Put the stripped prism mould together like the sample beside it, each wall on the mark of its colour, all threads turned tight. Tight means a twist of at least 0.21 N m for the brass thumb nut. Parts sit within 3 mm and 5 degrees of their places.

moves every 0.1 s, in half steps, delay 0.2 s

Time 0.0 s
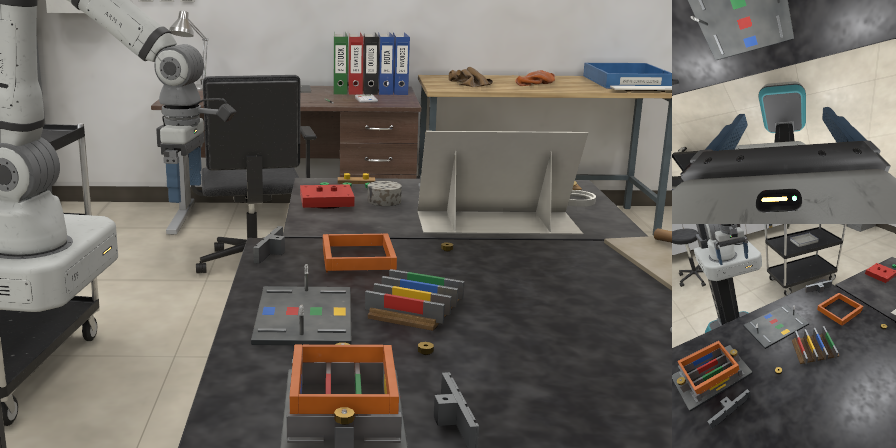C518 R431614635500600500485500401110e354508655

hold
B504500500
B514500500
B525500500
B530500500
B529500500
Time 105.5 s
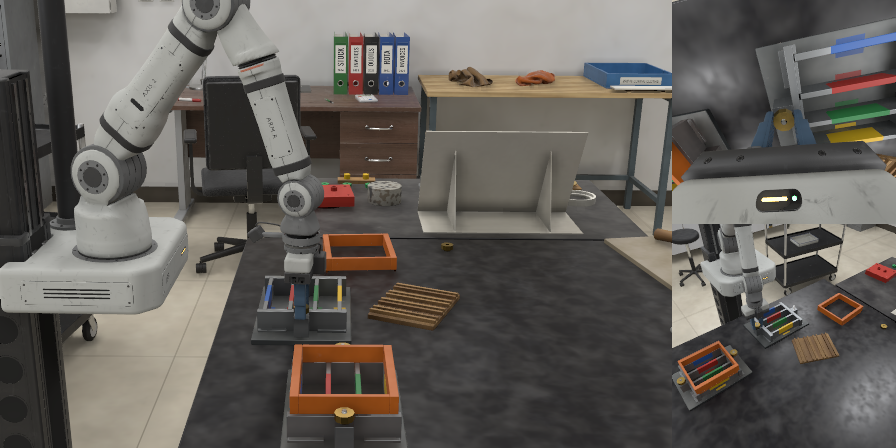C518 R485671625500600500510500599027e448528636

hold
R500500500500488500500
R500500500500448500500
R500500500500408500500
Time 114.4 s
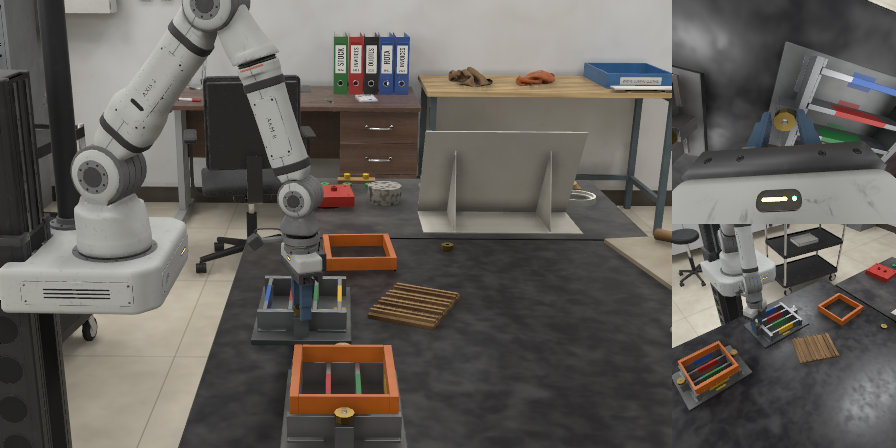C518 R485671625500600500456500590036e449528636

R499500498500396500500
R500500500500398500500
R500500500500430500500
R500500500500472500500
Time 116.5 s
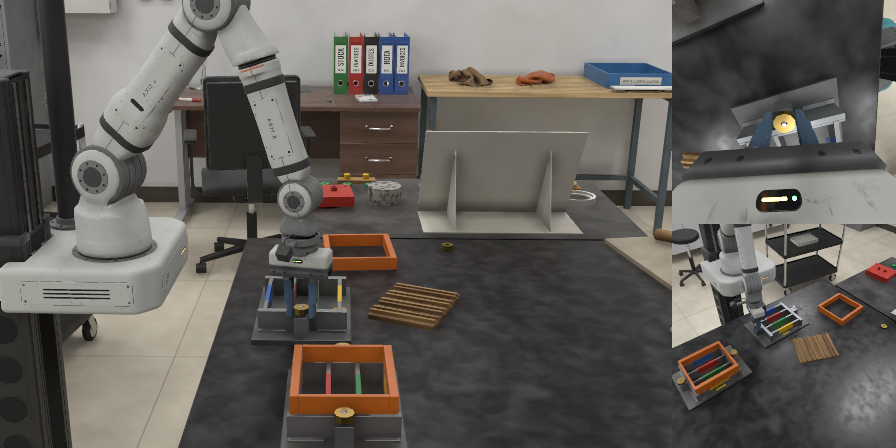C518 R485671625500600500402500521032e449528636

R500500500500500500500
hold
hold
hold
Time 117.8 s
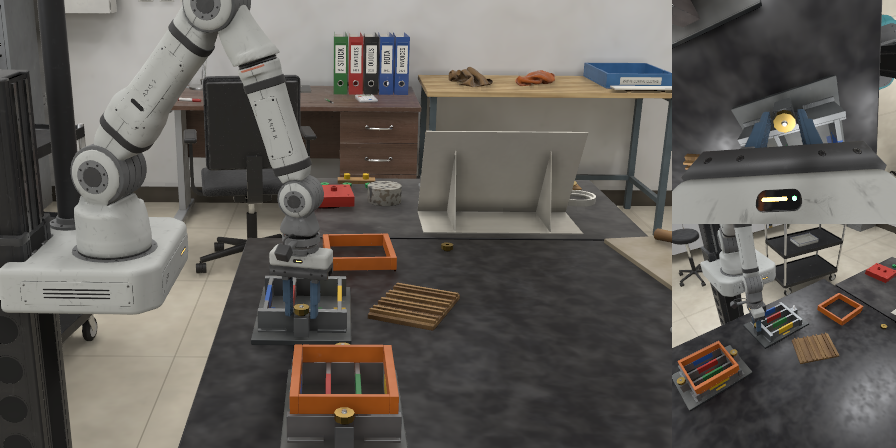C518 R485671625500600500403500524038e449528636

R498496501
hold
hold
R500500500500500500462
hold
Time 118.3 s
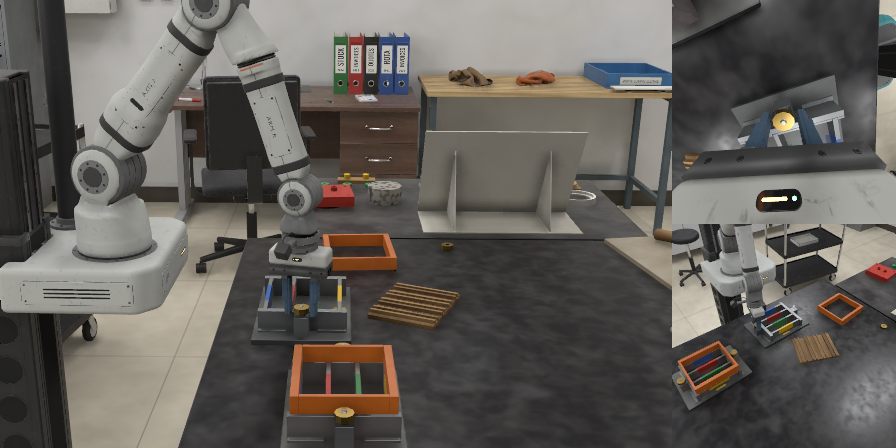C518 R485670625500600500403500524038e448527637

hold
hold
R499500498500502500500
R499500498500516500500
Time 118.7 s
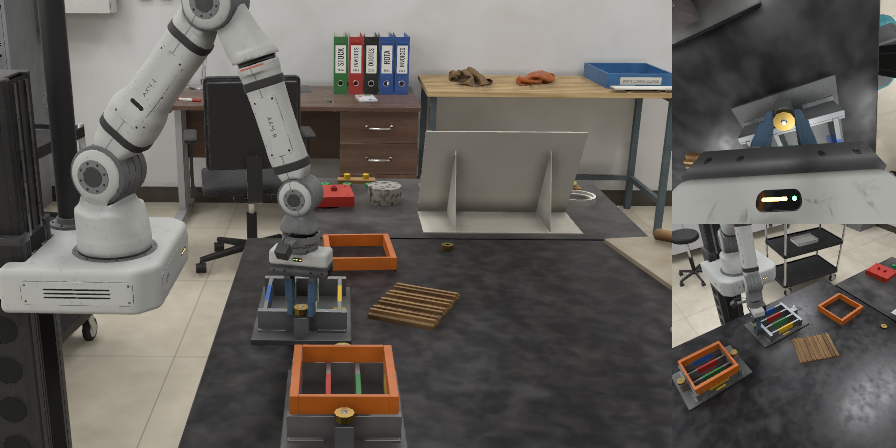C518 R485670625500600500403500524029e448527637

R499500498500530500500
R500498500500536500500
R500498500500534500500
R500498500500522500500
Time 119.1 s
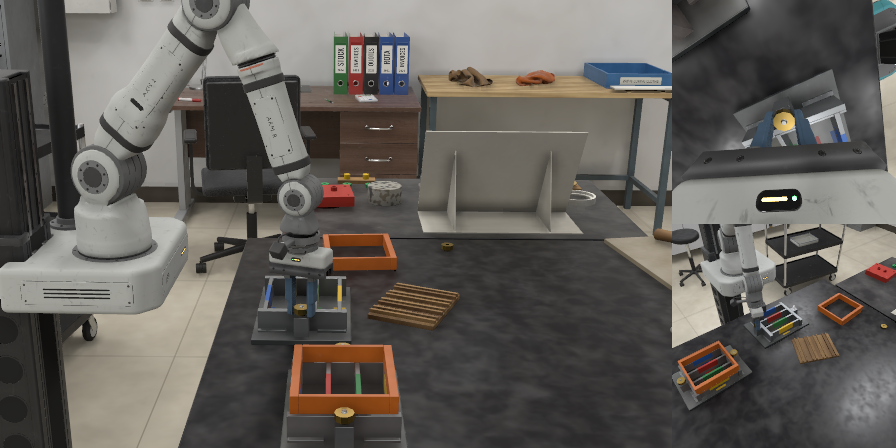C518 R485670625500600500409500541029e448527637

hold
hold
hold
hold
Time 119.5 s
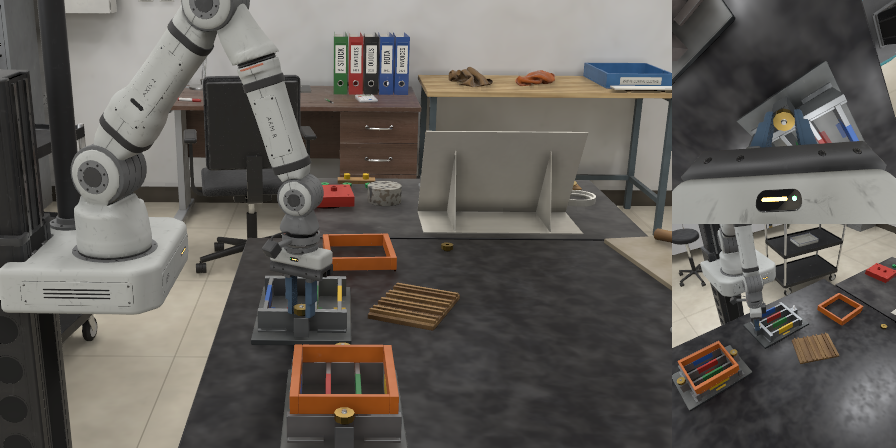C518 R485670625500600500413500549029e448527637

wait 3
R499496498500516500500
R499496498500532500500
R499496498500538500500
R499496498500534500500
R499496498500522500500
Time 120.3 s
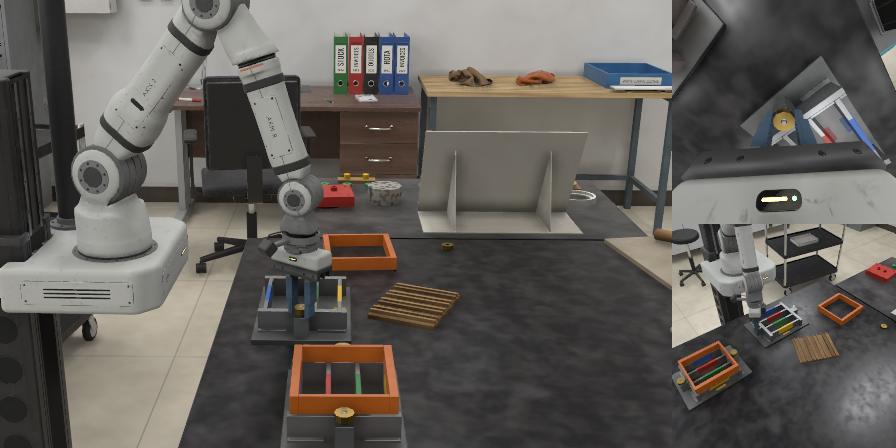C518 R485670625500600500423500564029e448527636

hold
hold
R499496498500516500500
R499496498500532500500
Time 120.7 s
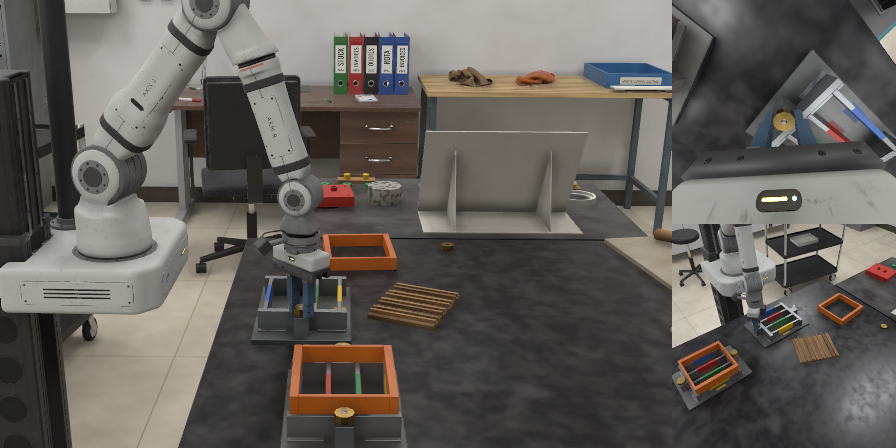C518 R485670625500600500430500571029e448527636

R499496498500538500500
R499496498500534500500
R499496498500522500500
hold
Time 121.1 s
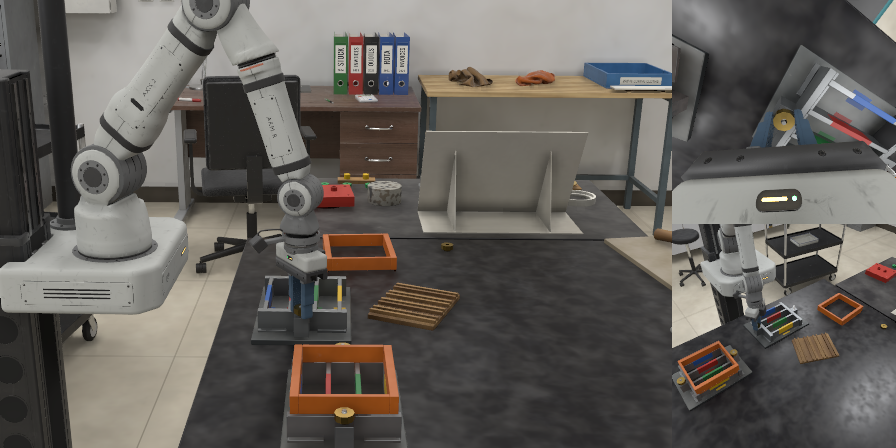C518 R485670625500600500449500586029e448527636

hold
R499496498500516500500
R499496498500532500500
R499496498500538500500
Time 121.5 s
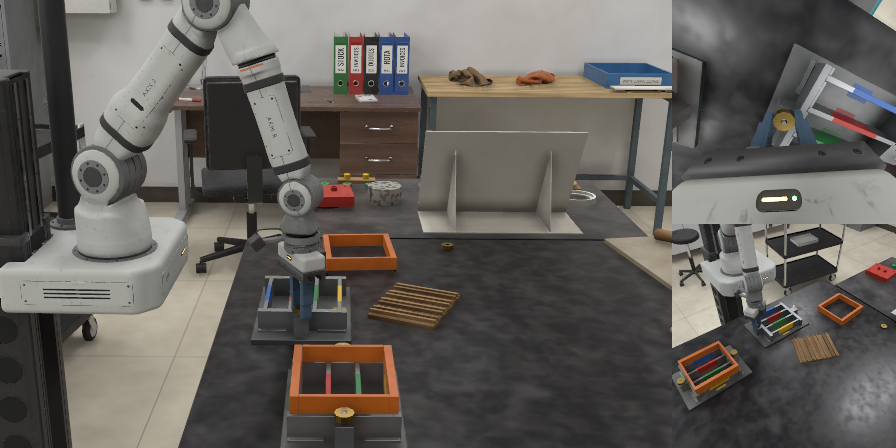C518 R485670625500600500454500589029e448527636

R499496498500534500500
R499496498500522500500
hold
hold
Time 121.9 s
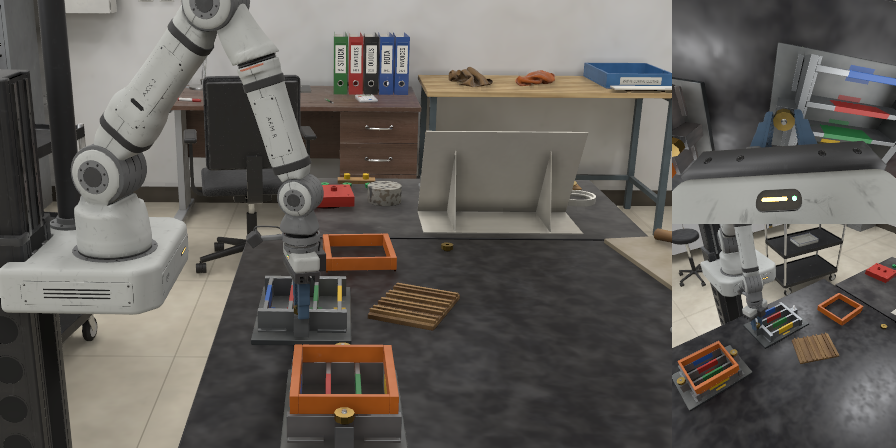C518 R485670625500600500477500597029e448527636

R499496498500516500500
R499496498500532500500
R499496498500538500500
R499496498500534500500
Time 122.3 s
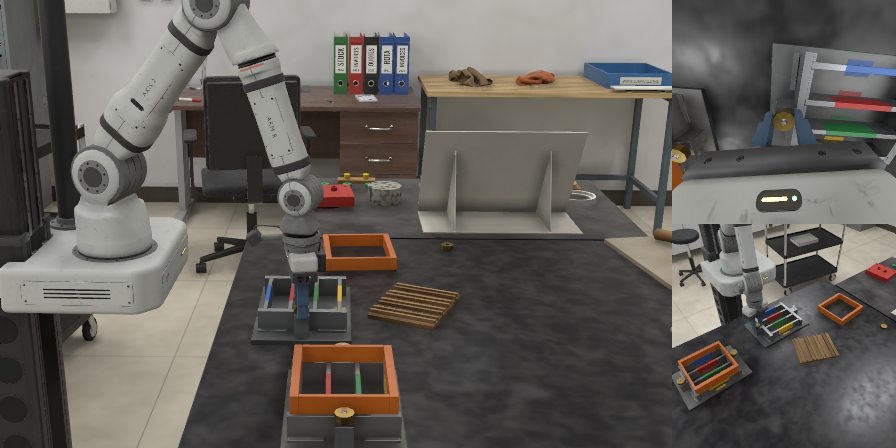C518 R485670625500600500490500599029e448527636

R499496498500522500500
hold
hold
R500500500
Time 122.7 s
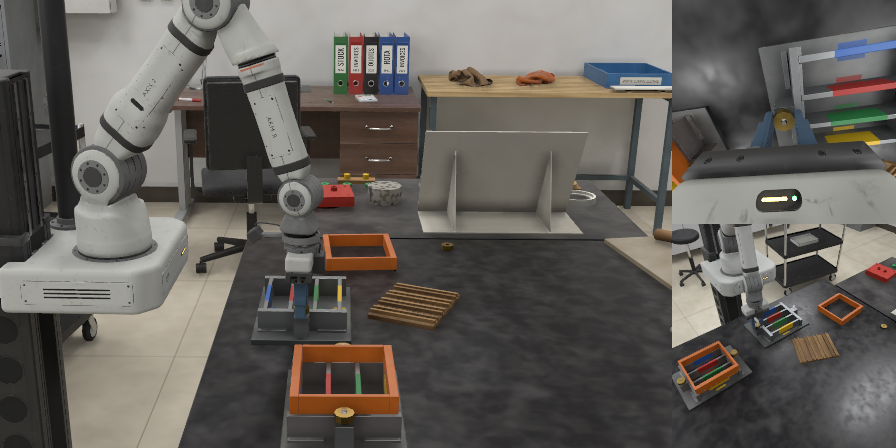C518 R485670625500600500506500600029e448527636

hold
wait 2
R500500500500500500510
R500500500500500500507
hold
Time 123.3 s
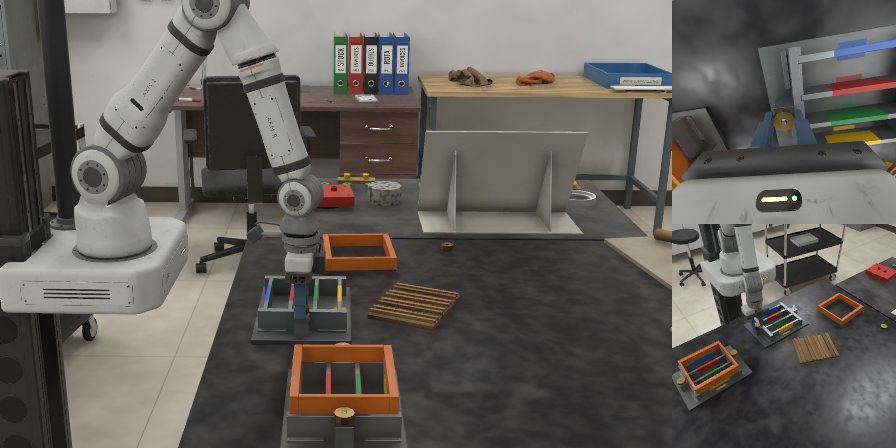C518 R485670625500600500506500600029e448528636

hold
R499498498500496500500
R499498498500462500500
R500498500500420500500
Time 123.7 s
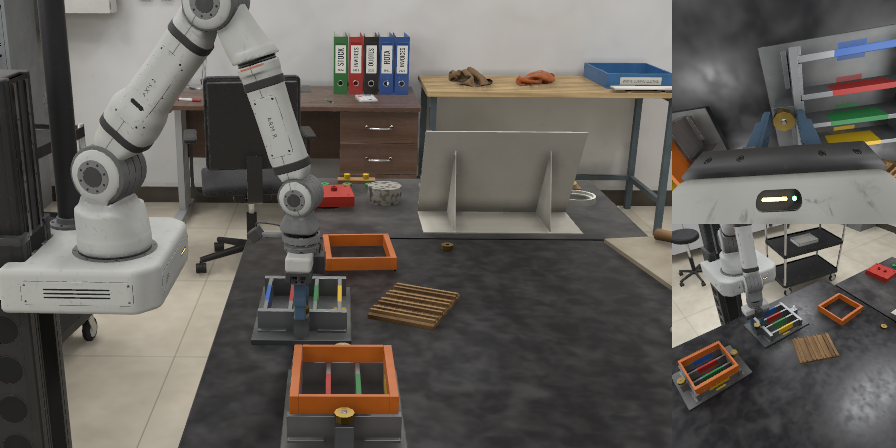C518 R485670625500600500506500600036e448528636

R500498500500396500500
R500498500500390500500
R498498501500388500500
R498500501500388500500
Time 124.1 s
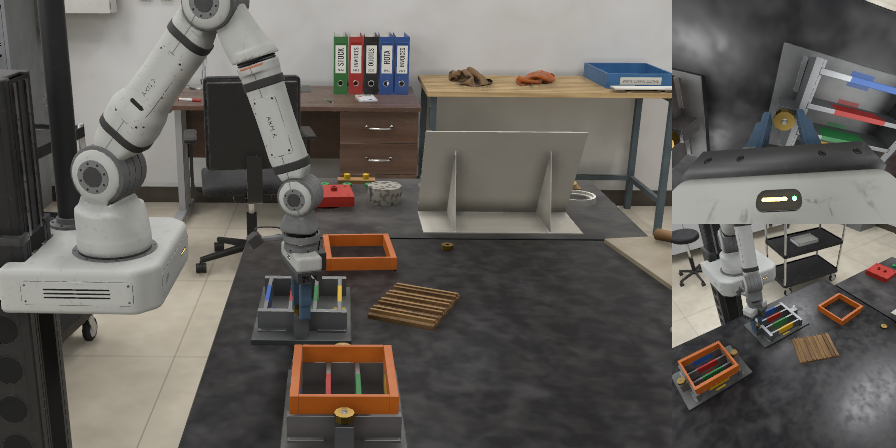C518 R485670625500600500448500586036e448527636

R500500500500390500500
R502500499500390500500
R500498500500388500500
R500498500500388500500
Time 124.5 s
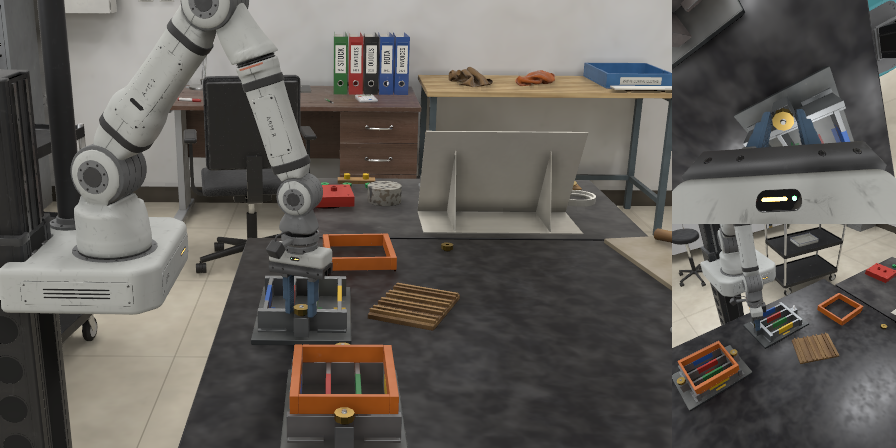C518 R485670625500600500404500529036e448527637

R500500500500390500500
R500500500500390500500
R500500500500388500500
R500500500500388500500
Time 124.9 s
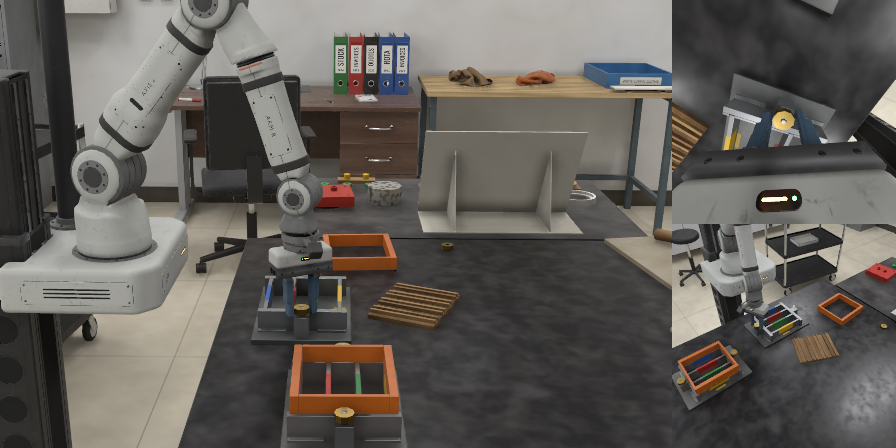C518 R485670625500600500414500449036e448527637

R500500500500388500500
R500500500500392500500
R499498498498426501500
R499498498498470501500
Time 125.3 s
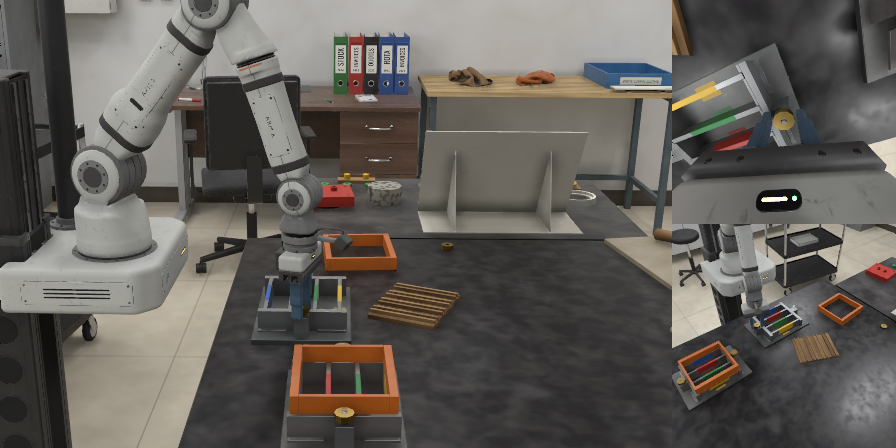C518 R485670625500600500481500402036e448527636

hold
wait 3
R500502500
hold
hold
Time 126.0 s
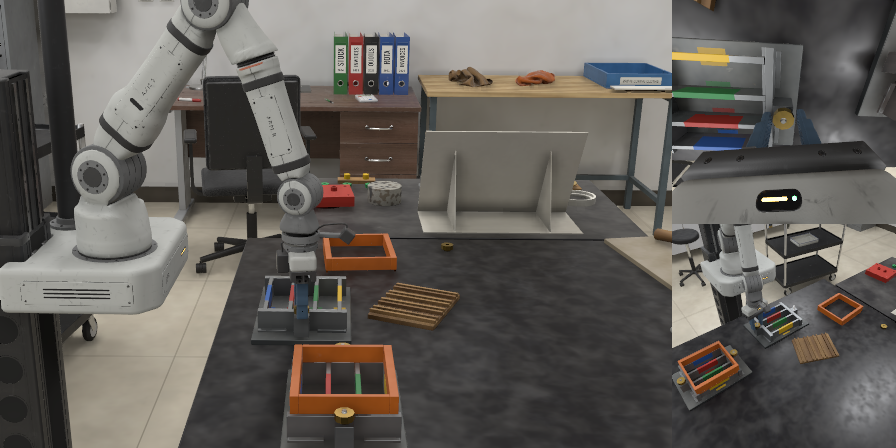C518 R485670625500600500514500401036e448527637

hold
R498500501500500500464
hold
hold
hold
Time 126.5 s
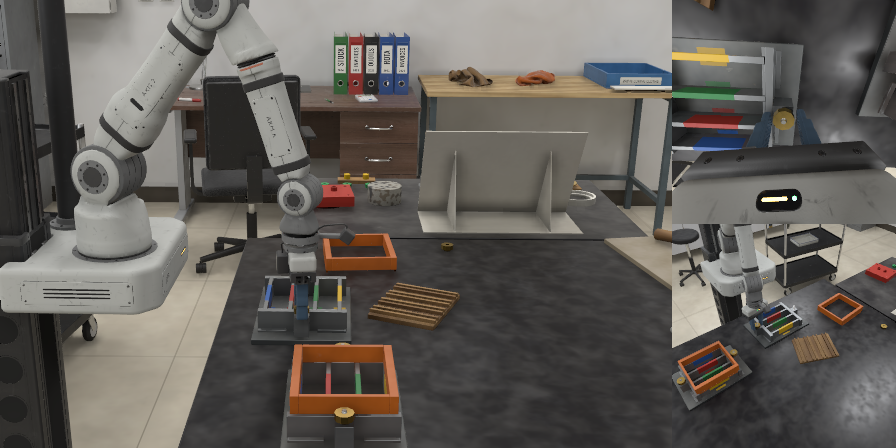C518 R485670625500600500513500401029e448527637

hold
hold
R500498500500506500500
R500498500500522500500
R500498500500534500500
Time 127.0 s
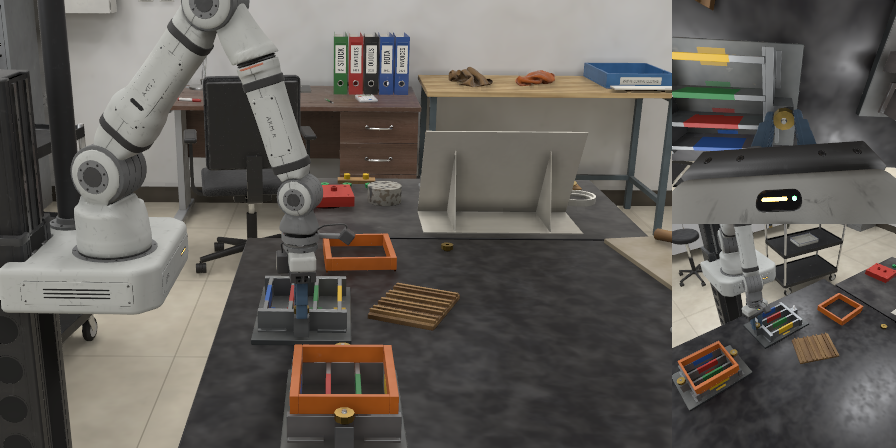C518 R485670625500600500513500401027e448527637

R500498500500538500500
R500498500500538500500
R500498500500538500500
R502500499500538500500
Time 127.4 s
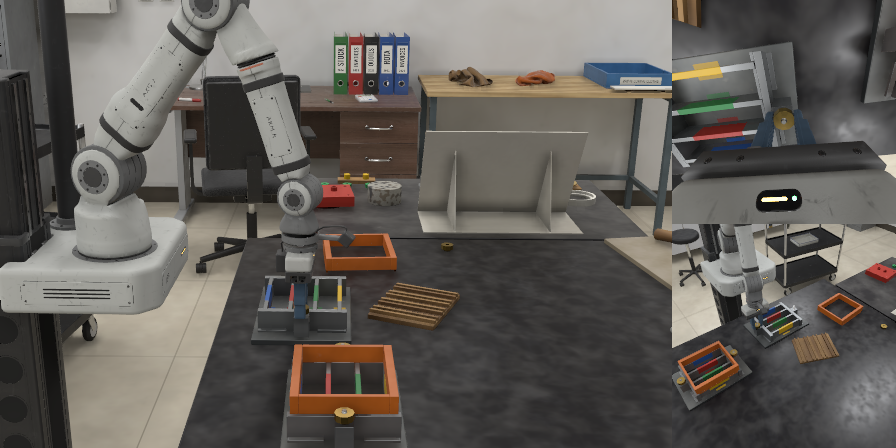C518 R485670625500600500492500400027e448527637

R502498499500538500500
R502498499500538500500
R500498497500538500500
R500498497500538500500
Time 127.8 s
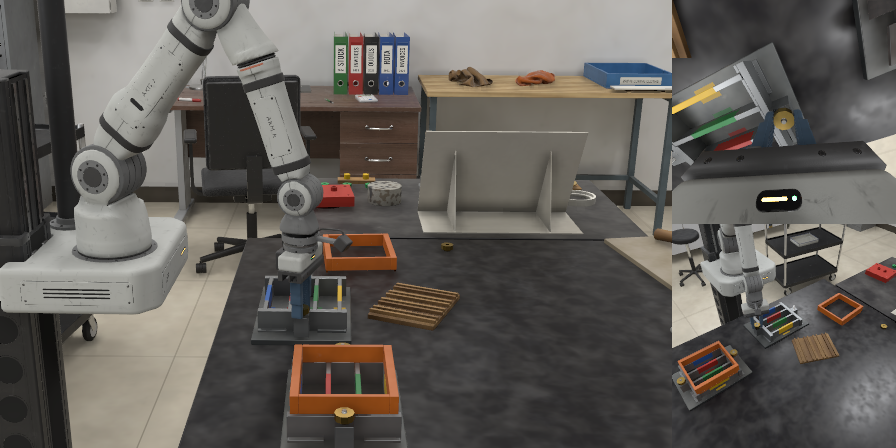C518 R485670625500600500464500407027e448527637

R500498497500540500500
R500498497500540500500
R500498497500538500500
R500498497500538500500
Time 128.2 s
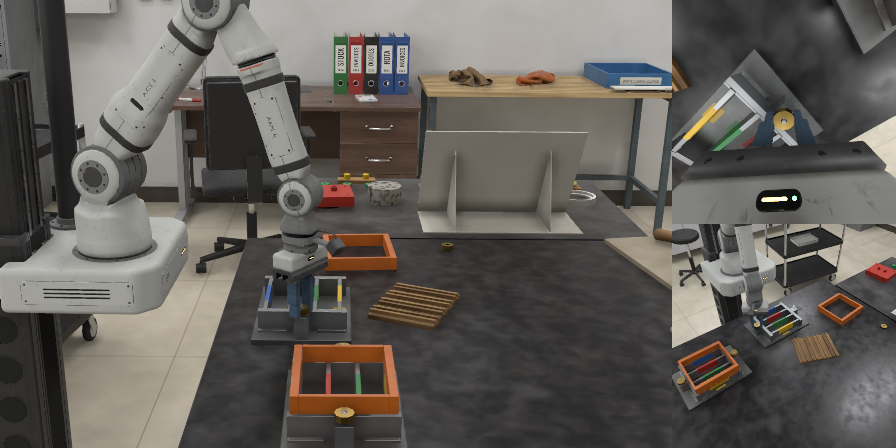C518 R485670626500600500439500421027e448527637

R500498497500538500500
R500498497500538500500
R500498497500538500500
R500498497500538500500
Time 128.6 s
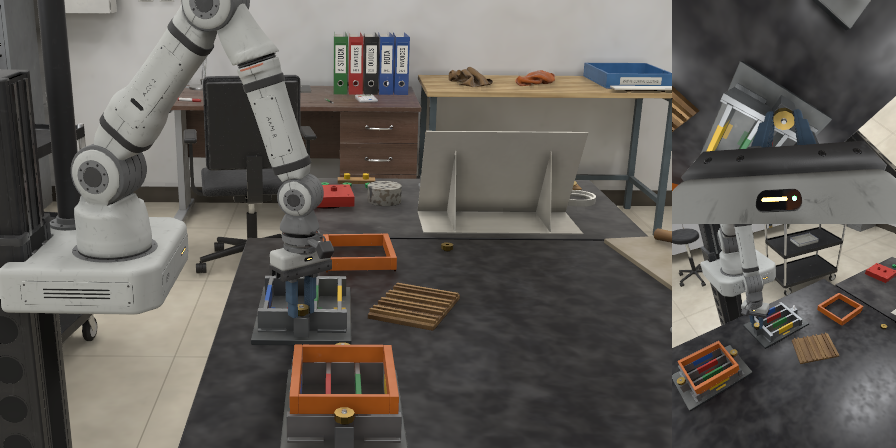C518 R485670626500600500417500445027e448527636

R500498497500538500500
R500498497500540500500
R500498497500540500500
R498498497500538500500
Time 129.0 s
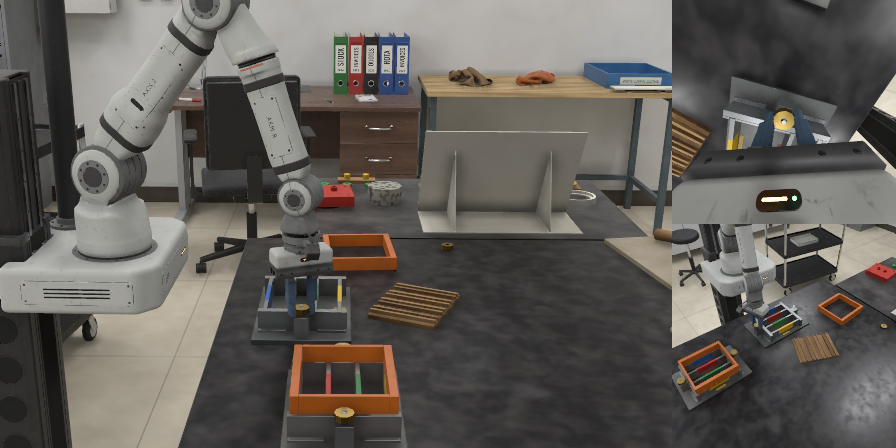C518 R485670626500600500405500467027e448528636

R498498497500538500500
R498498497500538500500
R498498497500538500500
R498498497500538500500
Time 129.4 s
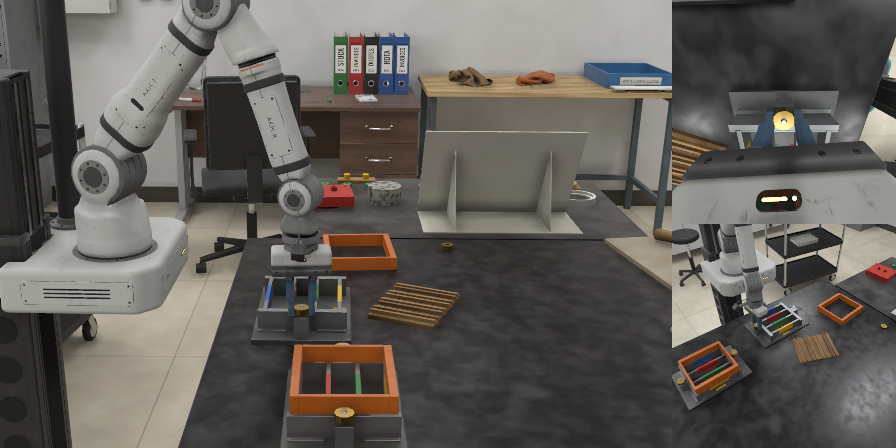C518 R485670626500600500400500496027e448527636

R498498497500538500500
R498498497500538500500
R498498497500538500500
R498498497500538500500
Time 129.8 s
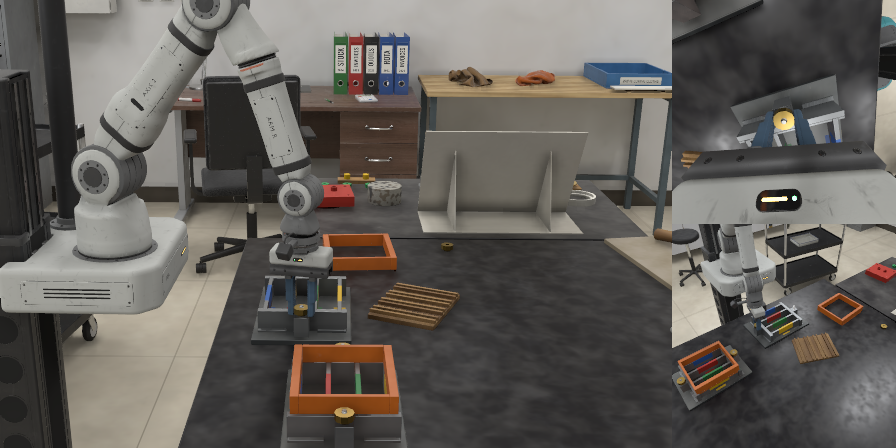C518 R485670626500600500404500528027e448528636

R498498497500540500500
R498498497500540500500
R498498497500538500500
R498498497500538500500
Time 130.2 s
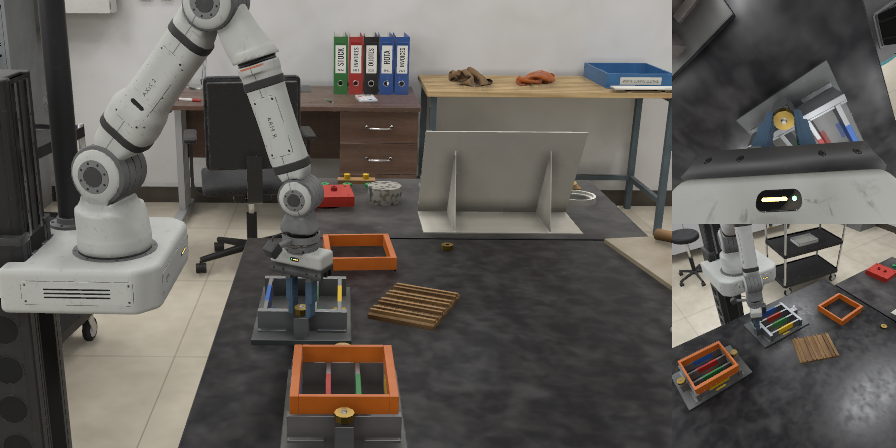C518 R485670626500600500415500552027e448528636

R498498497500538500500
R496498498500538500500
R496498498500538500500
R496498498500538500500
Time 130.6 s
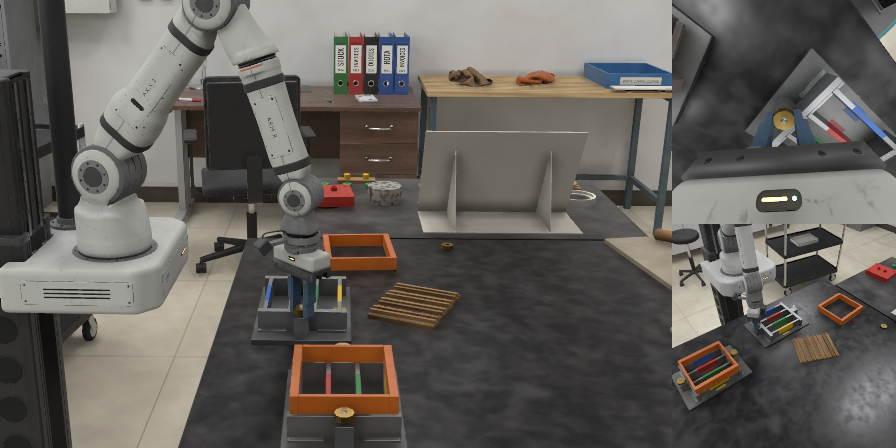C518 R485670626500600500433500574027e448528636

R496498498500538500500
R496498498500538500500
R496498498500538500500
R496498498500538500500
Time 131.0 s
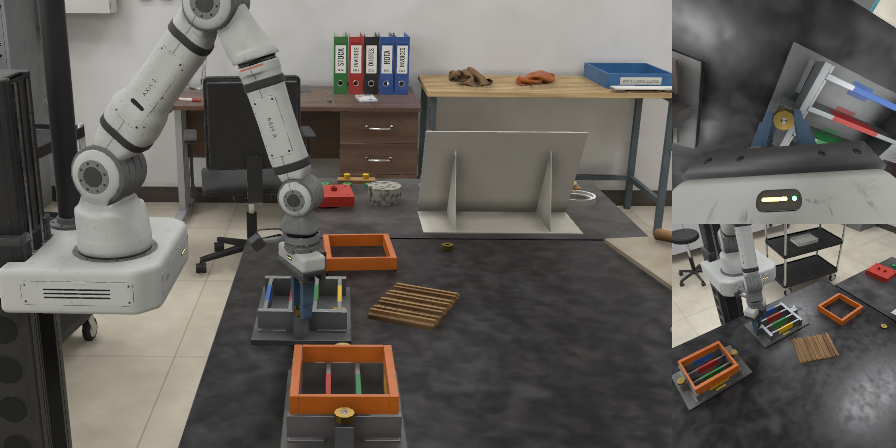C518 R485670626500600500457500590027e448528636

R496498498500538500500
R496498498500538500500
R496498498500538500500
R496498498500532500500
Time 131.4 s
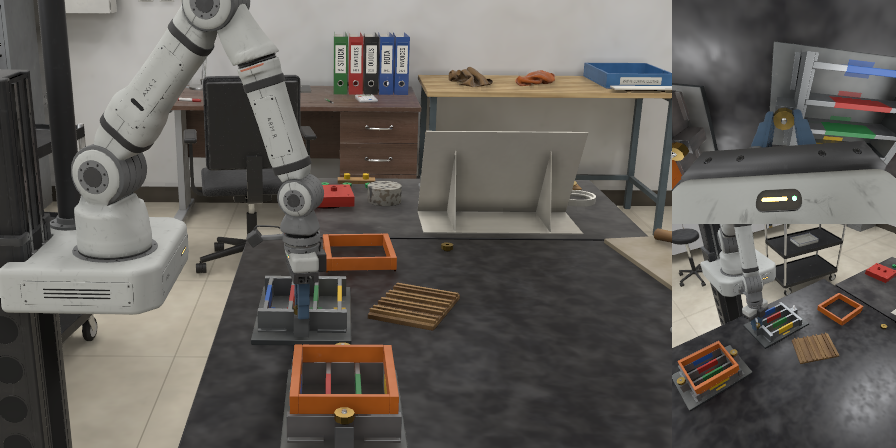C518 R485670625500600500484500599027e448528636

R496498498500518500500
hold
hold
R499500498
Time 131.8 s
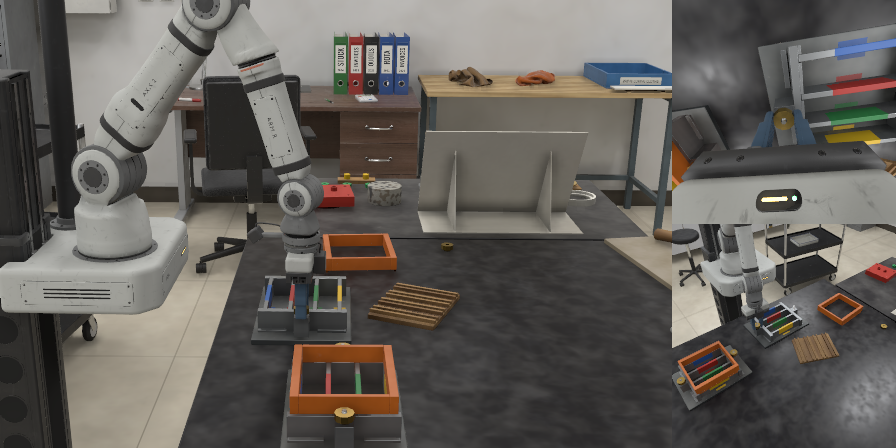C518 R485670625500600500507500600027e448528636

hold
hold
hold
R499500498500500500510
R499500498500500500509
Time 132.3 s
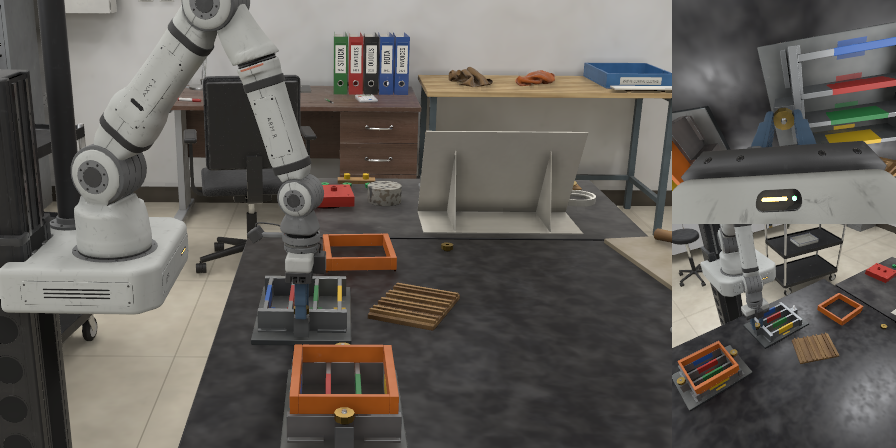C518 R485670625500600500507500600027e448528636

hold
hold
hold
R498498501500472500500
R498498501500430500500
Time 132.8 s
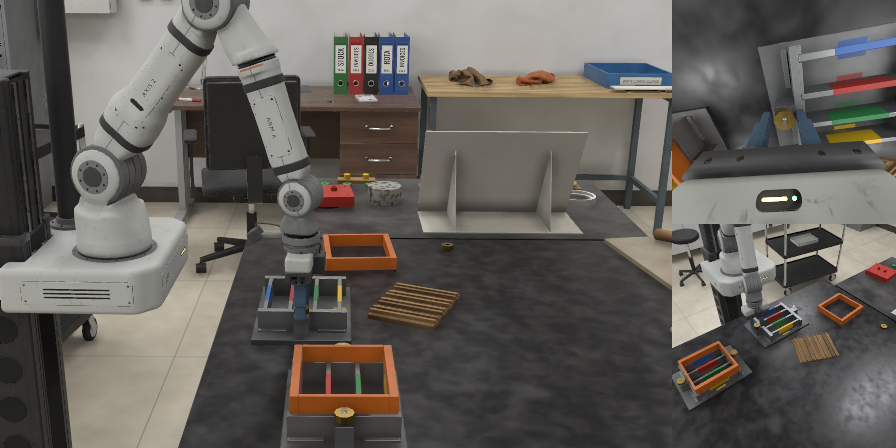C518 R485670625500600500507500600036e448528636

R498500501500404500500
R498500501500396500500
R499500498500396500500
R499498498500396500500
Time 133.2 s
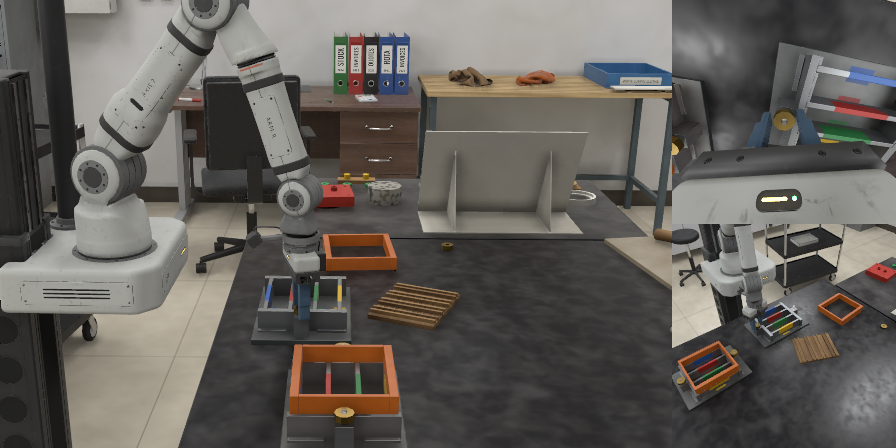C518 R485670625500600500464500593036e448527636

R500500500500396500500
R500500500500396500500
R500500500500394500500
R500498500500394500500
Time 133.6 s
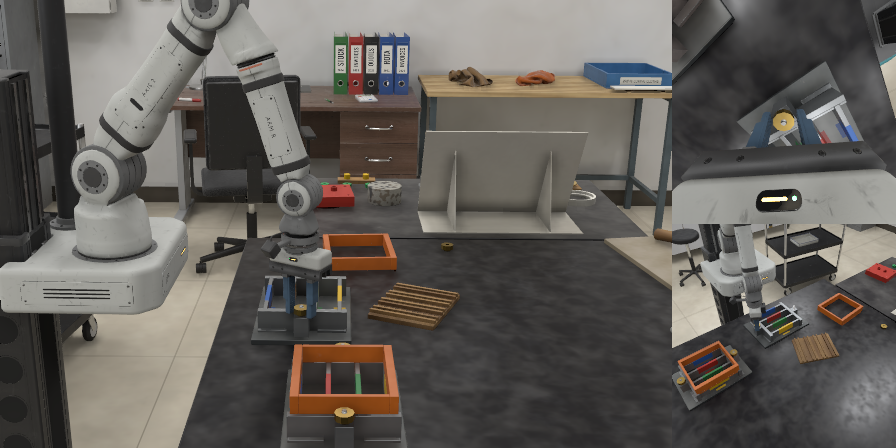C518 R485670625500600500405500532036e448527636

R500498500500396500500
R500500500500396500500
R500500500500396500500
R500500500500396500500
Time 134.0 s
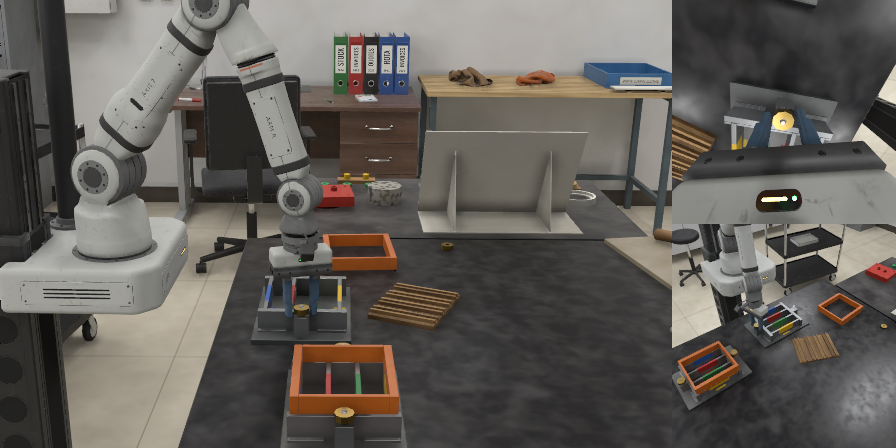C518 R485670625500600500411500455036e448527636

R500500500500396500500
R500500500500396500500
R500500500500422500500
R500500500500464500500
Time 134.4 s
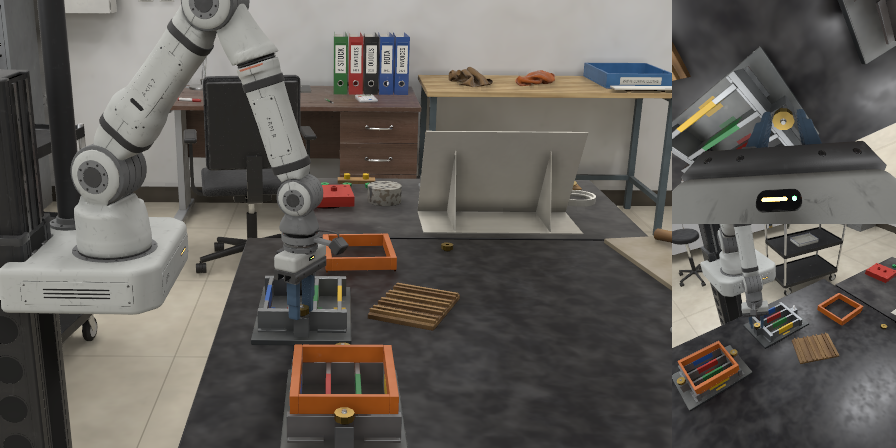C518 R485670625500600500459500409036e448527636

hold
hold
R500498500500502500464
hold
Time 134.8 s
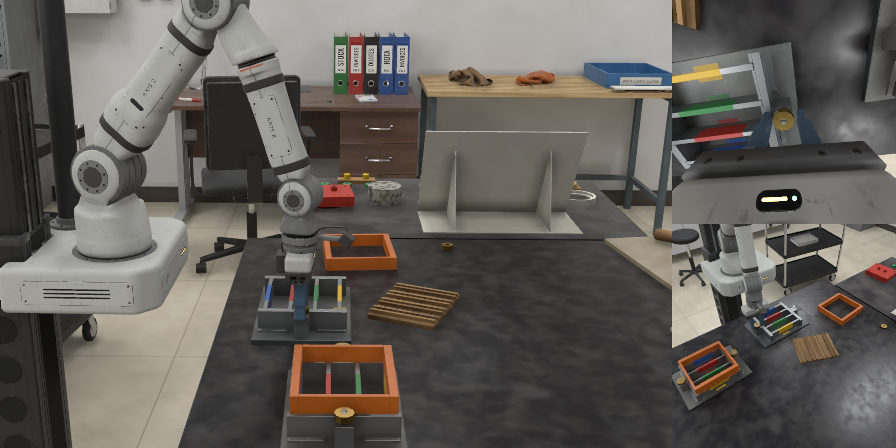C518 R485670625500600500494500400036e448528636

hold
hold
R499500498
hold
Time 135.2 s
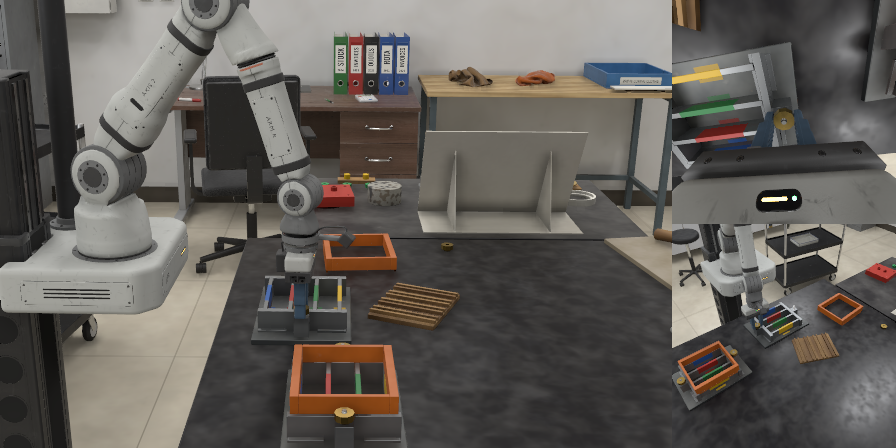C518 R485670625500600500493500400027e448527636

R499500498500504500500
R499500498500518500500
R499500498500532500500
R499500498500540500500
R500500500500500500500
hold
